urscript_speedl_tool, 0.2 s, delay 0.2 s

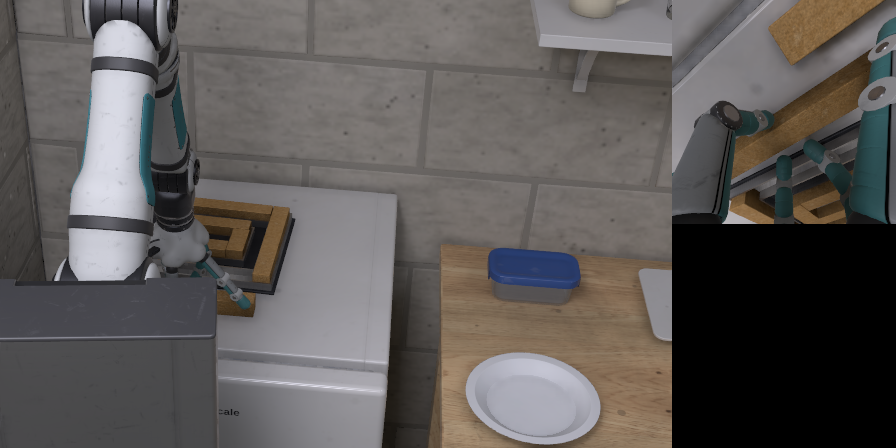R -207 1129 1496, 0 99 14, 7 -14 99, 43, tips 0 -30 146, 111 -36 131, 18 24 147, -17 24 147, -113 -37 129. Base. Camera 2016, 3 55 83, 100 -5 0

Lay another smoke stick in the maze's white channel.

speedl(in_tool([0.000, 0.000, 0.000, 0.00, 0.00, 0.00]), a=5)
rq_move(187)
set_thumb([0.000, 0.000, 0.000])
set_index([0.000, 0.000, 0.000])
set_middle([-0.005, -0.006, -0.001])
set_ring([0.004, -0.010, 0.000])
set_little([0.000, 0.000, 0.000])
set_base([0.000, 0.000, 0.00])
